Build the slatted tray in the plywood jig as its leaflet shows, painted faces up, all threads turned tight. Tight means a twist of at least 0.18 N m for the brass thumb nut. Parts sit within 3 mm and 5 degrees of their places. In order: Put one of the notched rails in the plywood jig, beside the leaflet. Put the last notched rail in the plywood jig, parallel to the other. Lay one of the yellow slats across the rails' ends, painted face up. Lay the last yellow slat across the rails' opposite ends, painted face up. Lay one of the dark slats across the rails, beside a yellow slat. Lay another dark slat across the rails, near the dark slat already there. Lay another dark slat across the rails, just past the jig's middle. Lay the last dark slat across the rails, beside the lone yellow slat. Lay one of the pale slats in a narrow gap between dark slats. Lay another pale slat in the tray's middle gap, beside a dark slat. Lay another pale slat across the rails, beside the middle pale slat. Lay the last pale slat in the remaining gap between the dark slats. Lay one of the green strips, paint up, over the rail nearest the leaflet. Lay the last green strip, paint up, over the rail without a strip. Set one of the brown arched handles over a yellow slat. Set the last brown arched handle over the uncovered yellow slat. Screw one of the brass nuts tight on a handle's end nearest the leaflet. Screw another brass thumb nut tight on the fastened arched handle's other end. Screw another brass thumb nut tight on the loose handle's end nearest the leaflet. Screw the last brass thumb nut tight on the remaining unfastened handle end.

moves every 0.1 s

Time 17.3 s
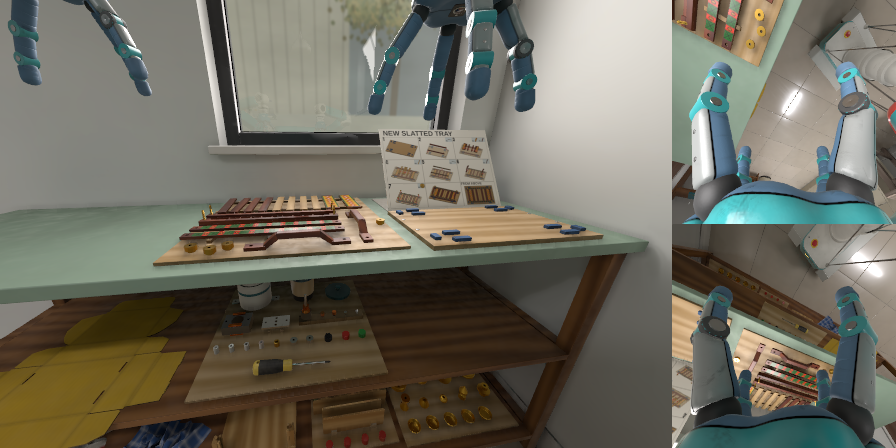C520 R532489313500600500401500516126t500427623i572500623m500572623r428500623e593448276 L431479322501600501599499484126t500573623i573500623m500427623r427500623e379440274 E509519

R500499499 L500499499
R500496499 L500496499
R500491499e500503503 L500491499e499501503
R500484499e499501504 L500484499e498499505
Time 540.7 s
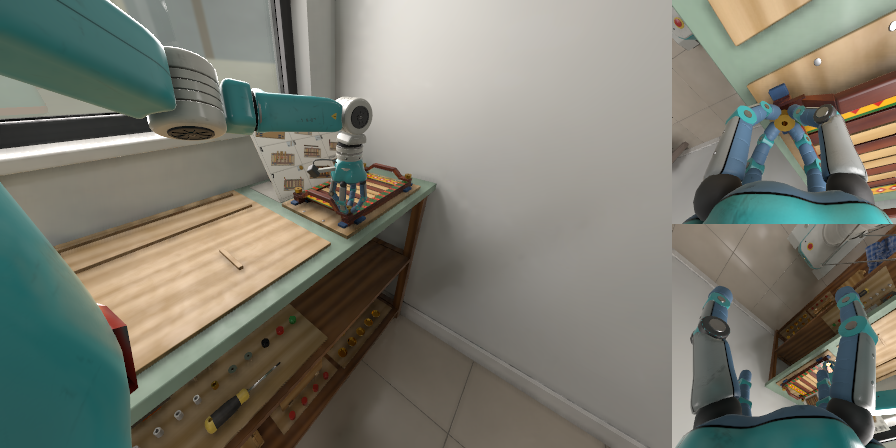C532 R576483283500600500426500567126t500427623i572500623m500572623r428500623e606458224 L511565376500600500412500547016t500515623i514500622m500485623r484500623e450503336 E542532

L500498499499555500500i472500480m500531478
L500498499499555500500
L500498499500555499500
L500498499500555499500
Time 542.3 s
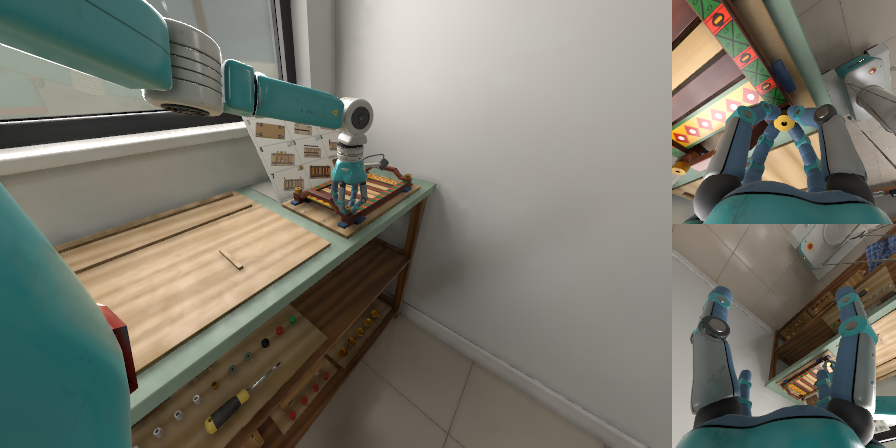C532 R576483283500600500426500567126t500427623i572500623m500572623r428500623e606458224 L512565376500600500583500445016t500514622i514500622m500485623r485500623e451496339 E542532

L499498498499555500500
L499498498500555500500
L499498498499554499500
L498498499499555500500
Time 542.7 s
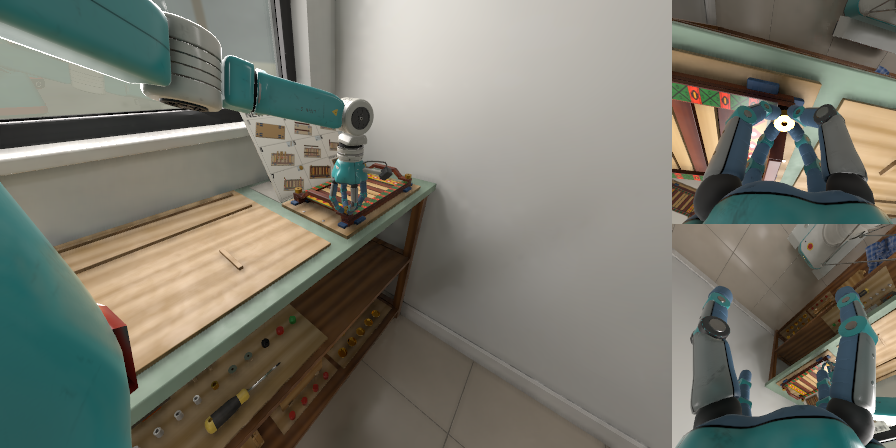C532 R576483283500600500426500567126t500427623i572500623m500572623r428500623e606458224 L512565376500600500528501404016t500514622i514500622m500485623r485500623e451494340 E542532

L499498499500555500500
L499498499500555500500
L498498499499554500500t500484491i479500487m500524485r523500486
L499498499499551500500t500485492i480500488m500523486r522500487
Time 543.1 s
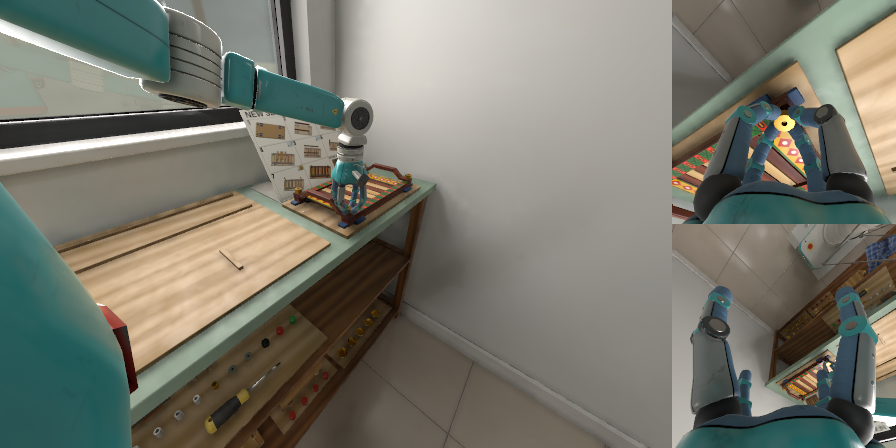C532 R576483283500600500426500567126t500427623i572500623m500572623r428500623e606458224 L512565376500600500442500419016t500515622i514500622m500485623r485500623e451493340 E542532

L499498499500533500500
Lt500483491i478500486m500525485r524500486
hold
Lt500481489i475501484m500527483r527501483
Lt500486492i481500489m500521488r521500488
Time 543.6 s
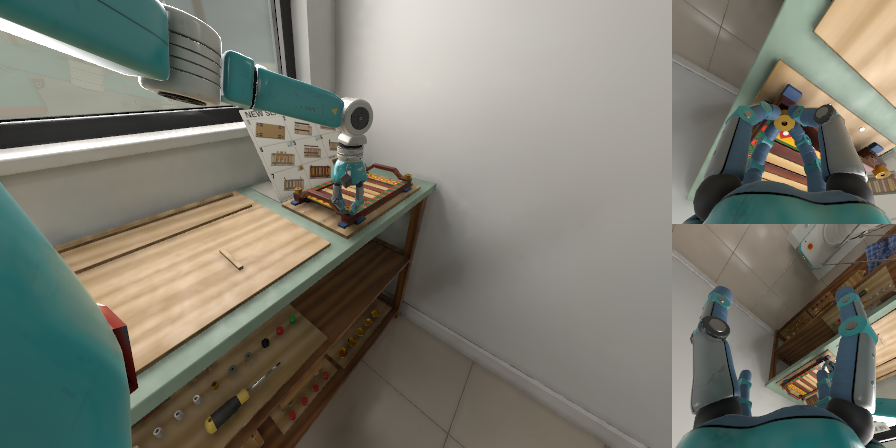C532 R576483283500600500426500567126t500427623i572500623m500572623r428500623e606458224 L512565376500600501421500439016t500515623i514500622m500485623r484500623e451493340 E542532

L499498499500497500500t500495498i493500497m500508497r508500497
L499498499500493500500t500501500i501500500m500499500r499500500
L499498499500484500500t500502500i502500500m500498500r498500500
L499499500500474500500t500503499i503500499m500497499r497500499
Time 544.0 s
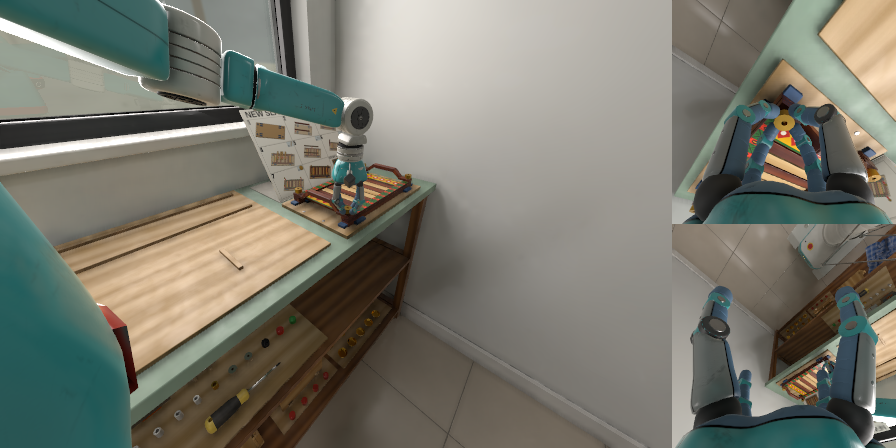C532 R576483283500600500426500567126t500427623i572500623m500572623r428500623e606458224 L512565376500600500429500430020t500517623i516500623m500483624r482500624e451493340 E542532

L499499500500460500500t500504499i504500499m500497499r496500499
L499498499501448500500t500504500i505500500m500495499e499505499
L499498499501443500500m500496500
L499499499500442500500m500498500
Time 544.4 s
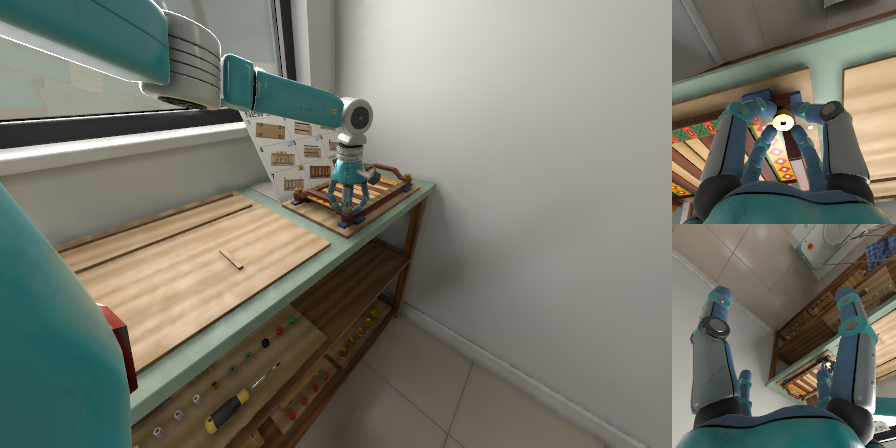C532 R576483283500600500426500567126t500427623i572500623m500572623r428500623e606458224 L511565376500600500480500402028t500520623i520500622m500479623r479500623e451494340 E542532

L500498500500441500500
L500498500501441500500
L499498500501441501500
L499498499501441501500
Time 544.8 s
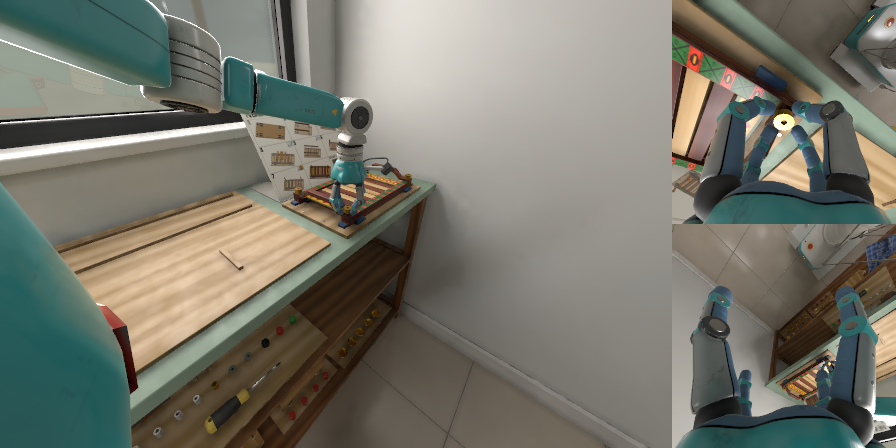C532 R576483283500600500426500567126t500427623i572500623m500572623r428500623e606458224 L511565376500600500569500428029t500521623i522500623m500478623r478500623e451495340 E542532

L500498499501441500500
L500499499501441500500
L499499499500441500500
L499499499500441500500
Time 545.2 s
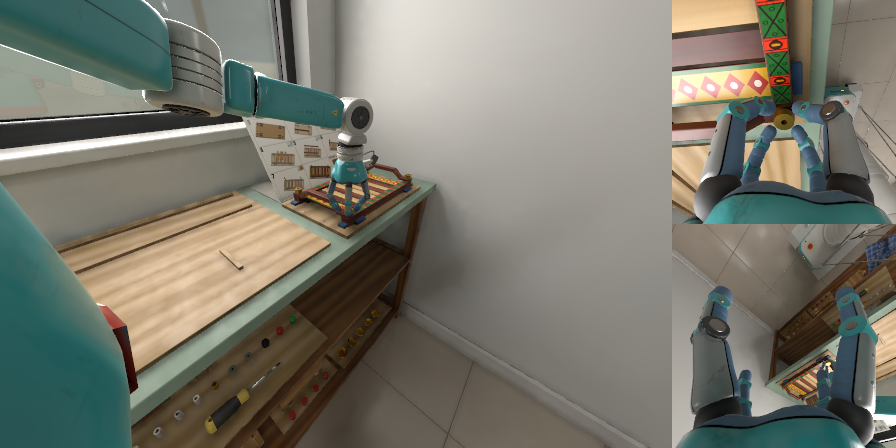C532 R576483283500600500426500567126t500427623i572500623m500572623r428500623e606458224 L511565376500600500600500507029t500521623i522500623m500478623r478500623e451497339 E542532

L499498499501441500500e499508498
L500498499501441500500
L500499499501441500500
L499498500501441501500
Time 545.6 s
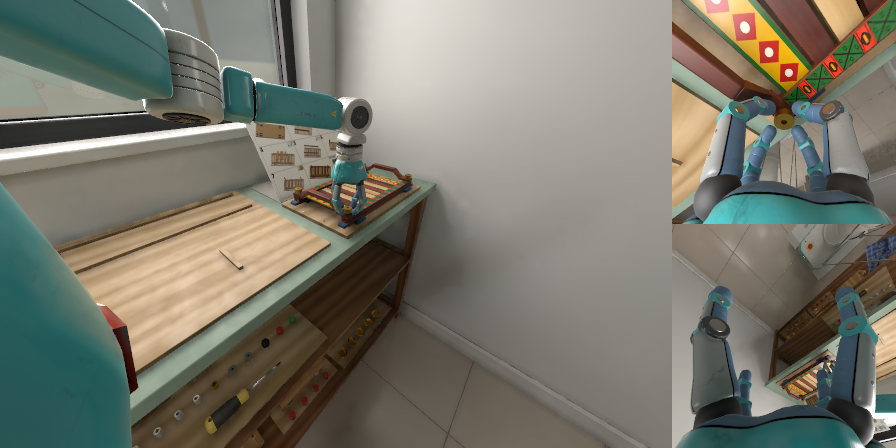C532 R576483283500600500426500567126t500427623i572500623m500572623r428500623e606458224 L512565376501600500559500581029t500521623i522500623m500478623r478500623e450499338 E542532

L499498499500441501500
L500499499500441500500
L500499499501441500500
L499499499501441501500
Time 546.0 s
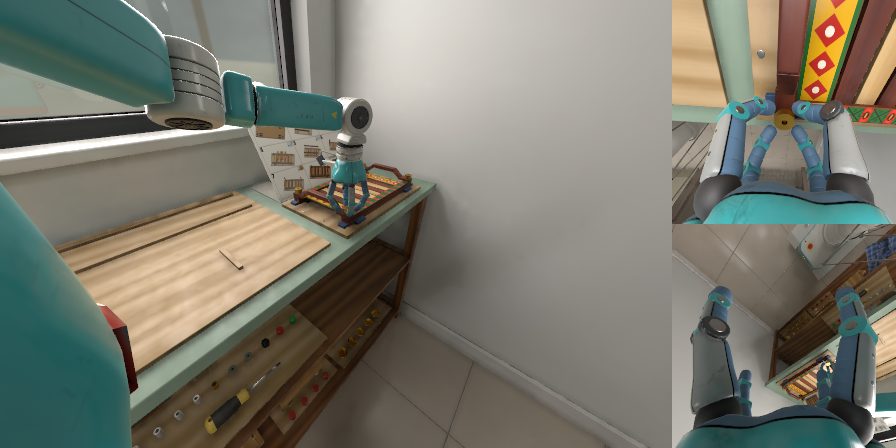C532 R576483283500600500426500567126t500427623i572500623m500572623r428500623e606458224 L512565376500600500477500597029t500521623i522500623m500478623r478500623e450501337 E542532

L499498500501442501500
L499498500501441500500
L499498500501441500500
L500499499500441500500
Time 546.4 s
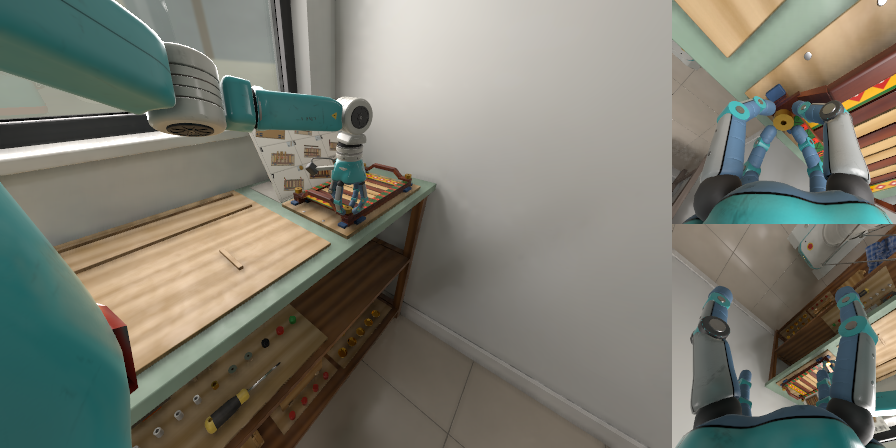C532 R576483283500600500426500567126t500427623i572500623m500572623r428500623e606458224 L511565376500600500411500545029t500521623i522500623m500478623r478500623e451503337 E542532

L500499499500441500500
L500499499501445500500e502509496
L499498499501465500500
L499498499500487500500
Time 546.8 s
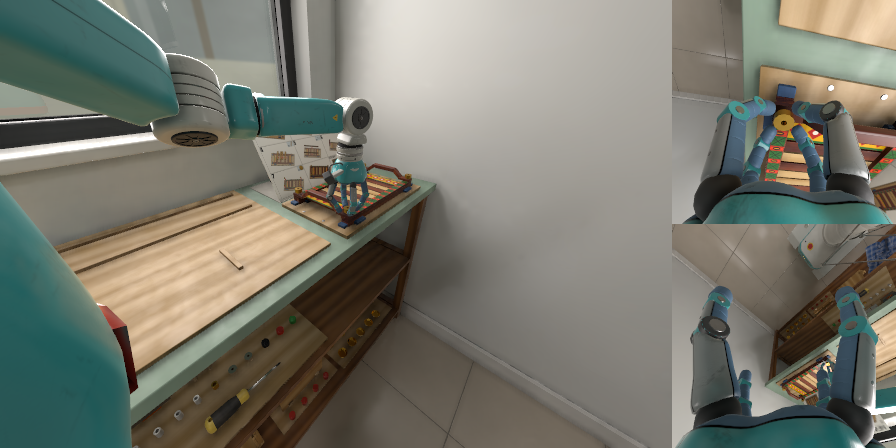C532 R576483283500600500426500567126t500427623i572500623m500572623r428500623e606458224 L511565376500600500403500475029t500521623i522500623m500478623r478500623e451506335 E542532

hold
hold
L500499499
hold
L499499499500501500500t500495500i496500500m500505500r504500500
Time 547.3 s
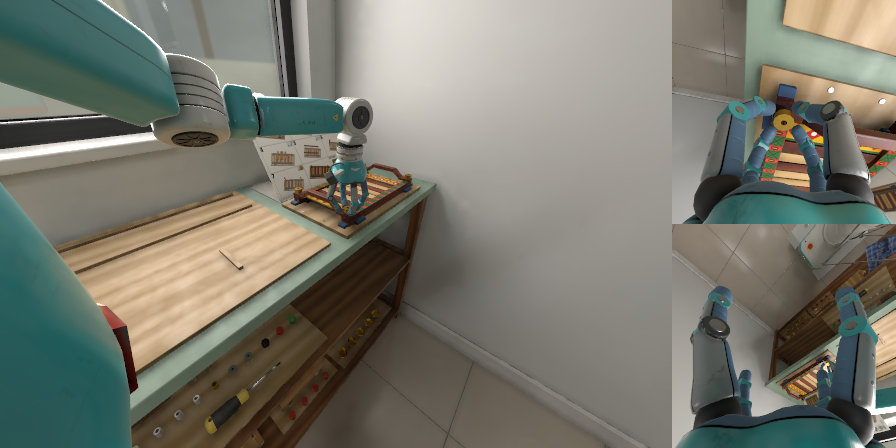C532 R576483283500600500426500567126t500427623i572500623m500572623r428500623e606458224 L511565376500600500404500473029t500521623i522500623m500478623r478500623e451506335 E542532

L499498499500502500500
L499498499500503500500t500495500m500505500r504500500
L500498500500504500500t500495500i496500500m500505500r504500500
L500499500500509500500t500495500i496500500m500501500r504500500
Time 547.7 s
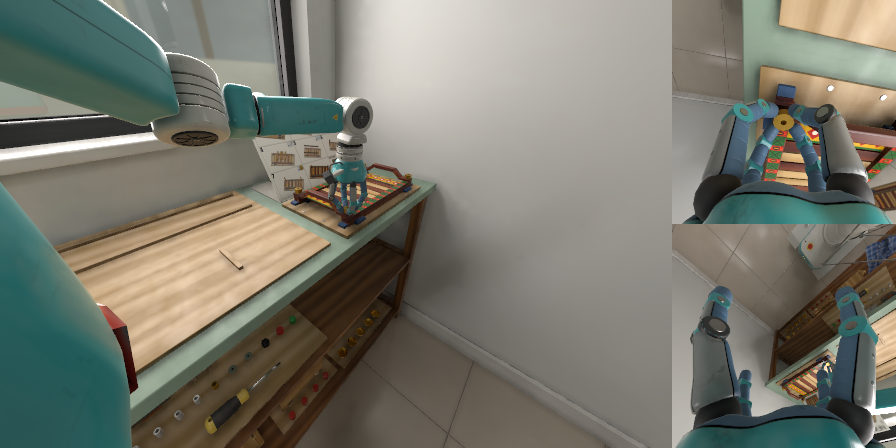C532 R576483283500600500426500567126t500427623i572500623m500572623r428500623e606458224 L511565376500600500402500479020t500516624i517500623m500483624r483500623e451506335 E542532

L500499499500517500500t500501500r504500501
L499499499500530500500t500495498i496500498m500507497r505500498
L500499499500544499500t500487493i484500492m500520490r517500491
L500499499499551499500t500482490i479500487m500525486r523500485
